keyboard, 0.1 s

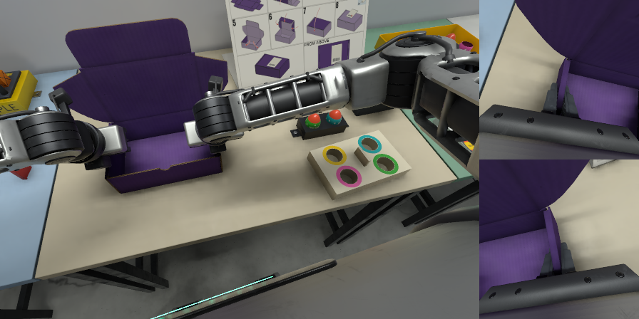R -64 453 356, -13 86 50, 97 0 24, 9. L -279 431 307, -11 85 52, 97 -2 24, 9. Base. Head -17 57. Camera 477, 0 84 54, 100 0 0

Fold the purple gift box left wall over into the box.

R> x9 L> a1 r1 q1 j1 x9
